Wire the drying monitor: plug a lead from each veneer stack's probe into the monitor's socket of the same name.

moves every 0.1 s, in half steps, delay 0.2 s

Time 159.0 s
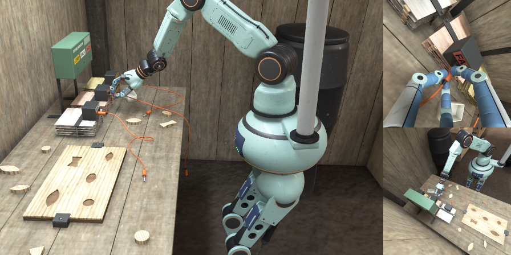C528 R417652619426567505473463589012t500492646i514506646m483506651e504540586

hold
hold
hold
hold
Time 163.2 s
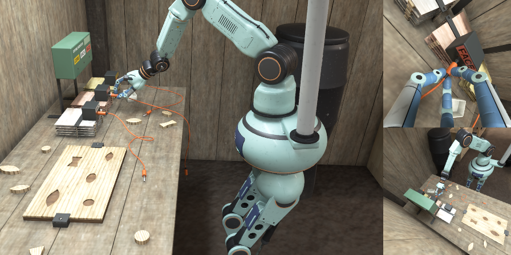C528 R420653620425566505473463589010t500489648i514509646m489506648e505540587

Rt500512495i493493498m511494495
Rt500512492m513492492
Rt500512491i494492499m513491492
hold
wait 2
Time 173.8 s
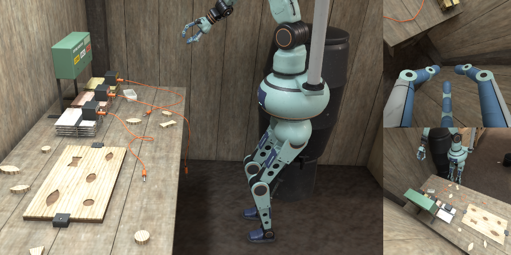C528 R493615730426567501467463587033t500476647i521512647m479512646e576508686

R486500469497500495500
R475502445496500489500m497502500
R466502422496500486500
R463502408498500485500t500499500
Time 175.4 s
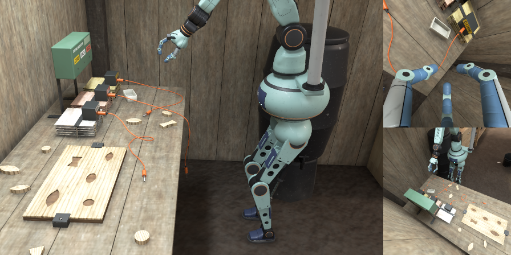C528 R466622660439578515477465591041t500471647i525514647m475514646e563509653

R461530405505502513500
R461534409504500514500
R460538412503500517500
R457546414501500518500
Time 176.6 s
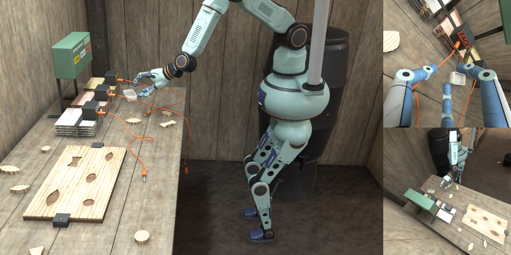C528 R444646615420558517490459591041t500471647i525514647m475514646e539539626

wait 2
R496506500
R491514501
R488526503
R483534503
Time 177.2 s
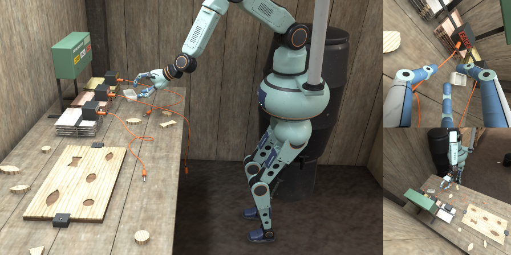C528 R444647615420558517490459591041t500471647i525514647m475514646e538540626

R481538504
R481542504
R485538502
R489530502
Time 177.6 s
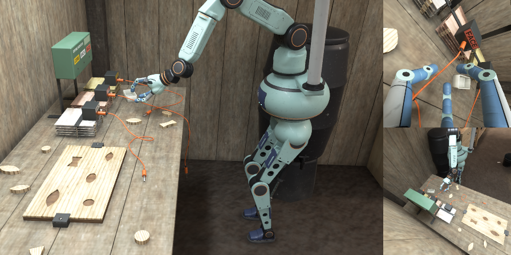C528 R440654616420558517490459591041t500471647i525514647m475514646e534547625

R496518500
R500512500
hold
hold
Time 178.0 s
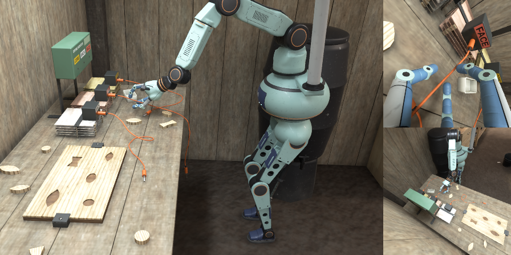C528 R438660616420558517490459591041t500471647i525514647m475514646e532552625

hold
Rt500508503m506497502
hold
Rt500509502m506497501
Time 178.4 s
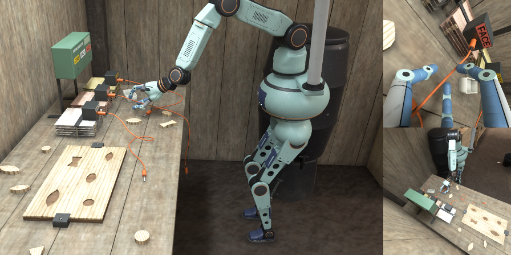C528 R438660616420558517490459591040t500472648i525514647m476514647e532552625

Rt500514498m506496501
Rt500513497m507496500
Rm508496499
Rm509495498
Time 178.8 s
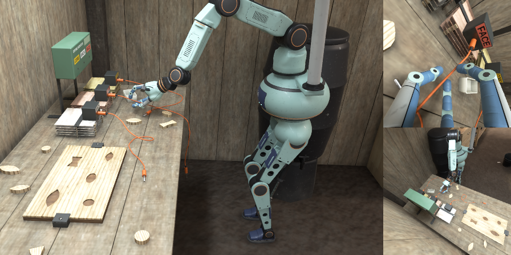C528 R438660616420558517490459591026t500486649i525514647m482510649e532552625

Rm507496498
hold
hold
R506496499500498500500
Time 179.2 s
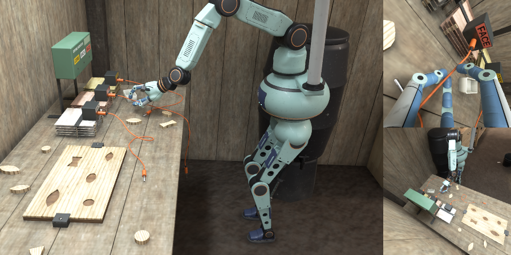C528 R438660616420558517490459591015t500492647i525514647m492505647e532552625

R514492496498496501500
R522488494499492503500
R528484493501488502500
R537478492500484500500
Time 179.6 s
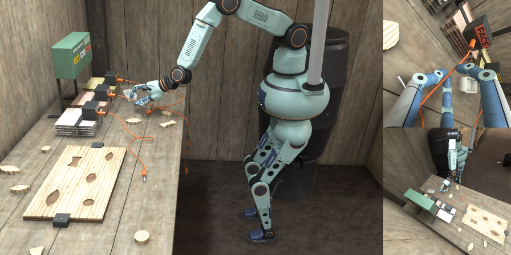C528 R441659615419557514487459590015t500492647i525514647m492505647e533549625

R543474491500482500500
R544476488501482502500
R545476485501482502500
R545478485498482501500
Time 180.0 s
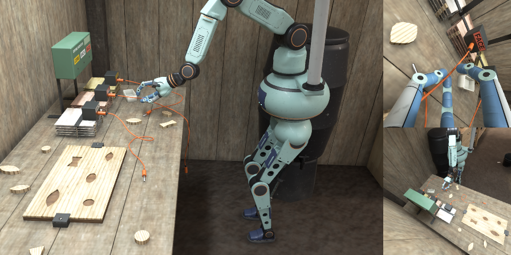C528 R450654613417556504476458588015t500492647i525514647m492505647e537541627

R545478485498482501500
R545478485500482500500
R545480483500482500500
R546482480500480500500
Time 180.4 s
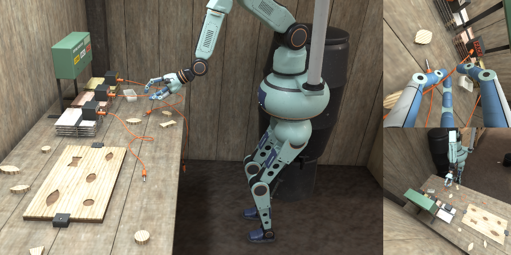C528 R460649609417556493465458584015t500491647i525514647m492505647e541534628

R543482479500480500500
R543482479498480501500
R545482478498482501500
R544480476500482500500
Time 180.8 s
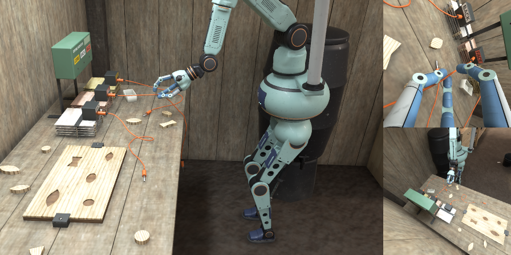C528 R469645604419555481453458578017t500491647i525514647m491507648e545529630

R545480474500480500500
R544480472498480501500
R539482472498482501500
R538482471500482500500
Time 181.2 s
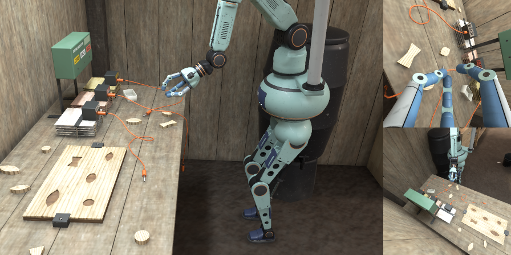C528 R479641599422555469443458571015t500491647i525514647m492505647e549524630

R537480469500480500500
R536478467498480501500
R534478466498482501500
R531476466498484501500
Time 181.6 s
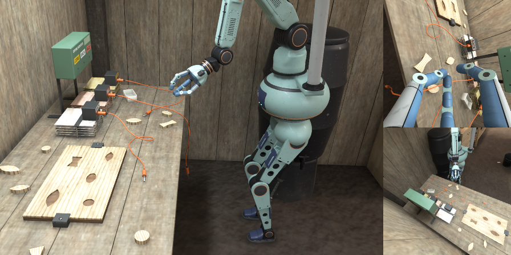C528 R488637592427554459434458562015t500491647i525514647m492505647e554519631

R527476463500484500500
R526476462500484500500
R523474461498486501500
R518472459498488501500
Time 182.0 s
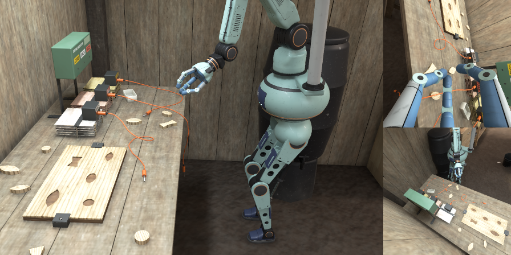C528 R494631584432554450427458554015t500491647i525514647m492505647e559515630

R514474457500488500500
R510472457500490500500
R509472456500490500500
R505472453500492500500
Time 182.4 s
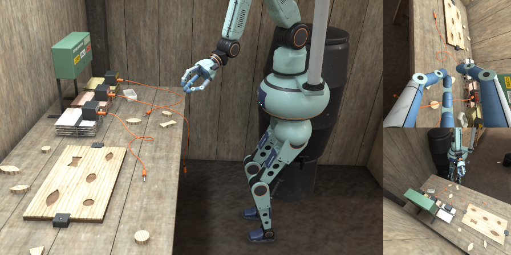C528 R498625574436553444423458548015t500491647i525514647m492505647e564512630

R502474452500492500500
R500476452500492500500
R495478452500492500500
R494478450500492500500
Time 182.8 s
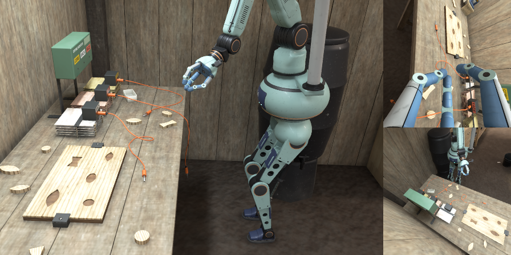C528 R499620564439553441421457543015t500491647i525514647m492505647e568510628

R494482450499494498500
R494486455499494498500
R493490460500494500500
R493492465498494501500
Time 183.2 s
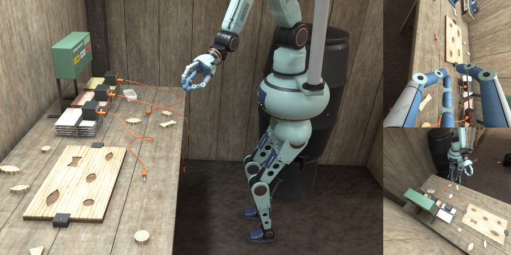C528 R497616553443554438418458539015t500491647i525514647m492505647e569511626

R494492466
R494494474500496500500
R495496480
R497496483500498500500
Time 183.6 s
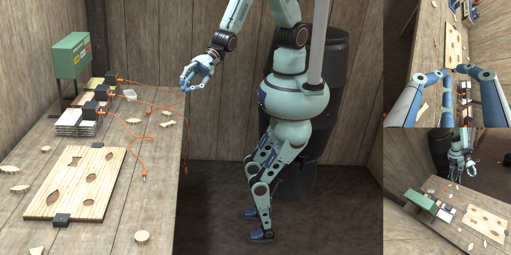C528 R496614546445553436417458536015t500491647i525514647m492505647e568512624

R497498488
R499500494
hold
hold
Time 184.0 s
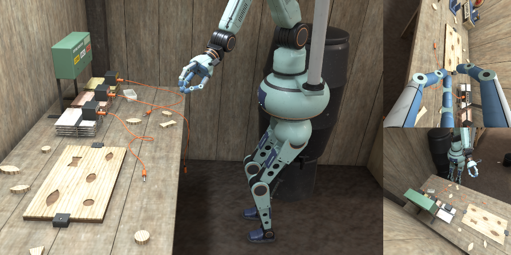C528 R495613544445553435417458536015t500491647i525514647m492505647e568513623

hold
R506510503504496500500t500490500i492495500m491505500
R516524507511492498500t500484500i496498500m487507500
R528540512519488496500
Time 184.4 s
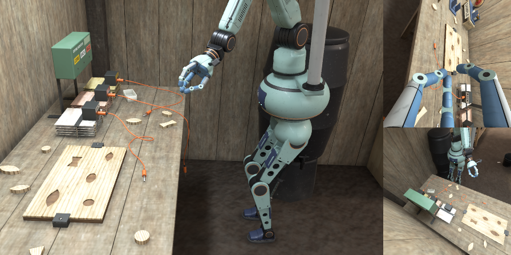C528 R496614544446554435416457534016t500490647i524514647m491505647e568513623

R534550515525482495500m492504500
R537554516527480496500
R535556517530478496500
R533554518531476498500
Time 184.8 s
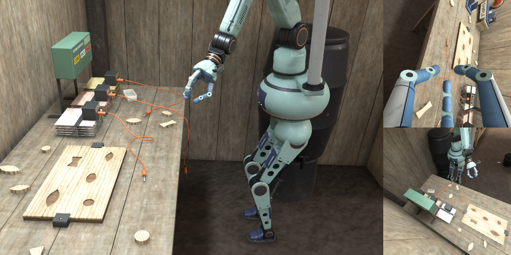C528 R503625547455566440412455517032t500476647i521512647m480512647e567514622

R530552515531476498500
R527550514530478499500
R525548515531476501500
R523544516530476503500
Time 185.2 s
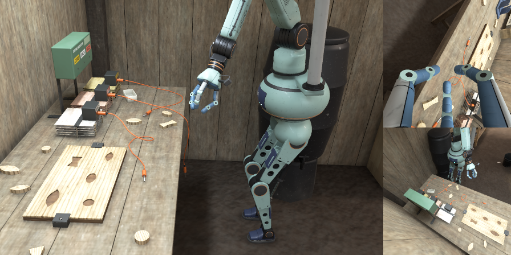C528 R510636551465579450411455491032t500476647i521512647m479512647e565516619

R521544516530476503500
R520544514530476503500
R520544514531476505500
R518542515531476505500
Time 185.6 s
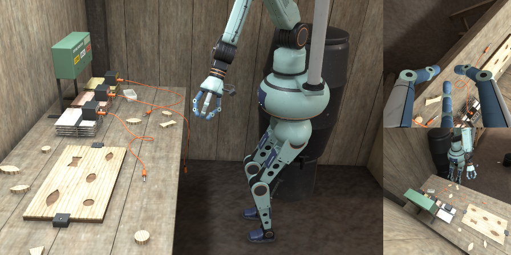C528 R514646554470588462416457466032t500476647i521512647m479512647e564519615

R518542515529476506500
R516542516529476506500
R515542517530476508500
R512540516528478509500
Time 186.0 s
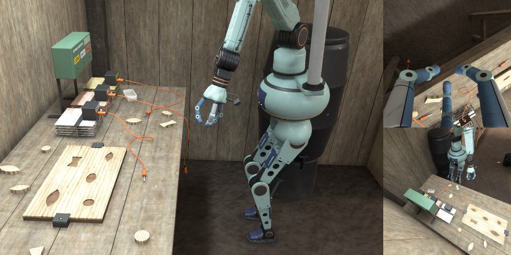C528 R518656558472593478427464442033t500476647i521512647m479512647e563524609

R512540516527476507500
R513542518527476507500
R511540519527476510500
R511540519527476510500
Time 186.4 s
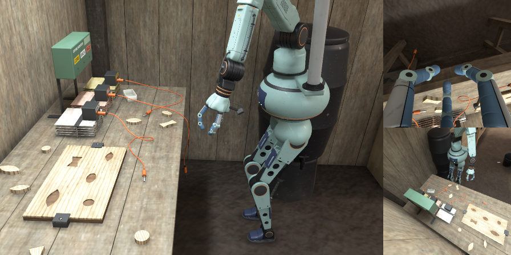C528 R520665562469595492441474424033t500476647i521512647m479512647e563529602

R509540520528476509500
R509542523528474509500
R508542521527474510500
R507544524527476510500
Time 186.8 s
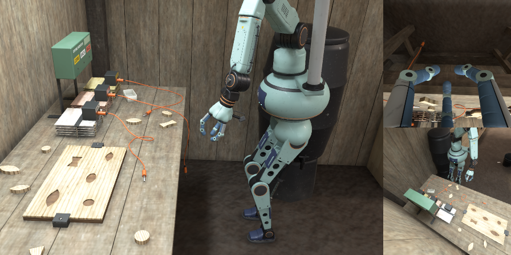C528 R522673567462592505458488410033t500476647i521512647m479512647e563537595

R505546525527476510500
R503548529527474510500
R502550531527474510500
R500554535527474510500
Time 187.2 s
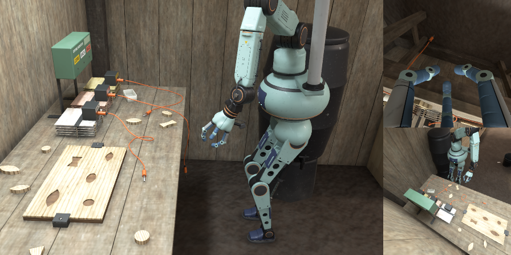C528 R523683573453587515476504403033t500476647i521512647m479512647e562546588

R496556537526476508500
R493556536523480507500
R492554537520484507500
R491548536514492504500
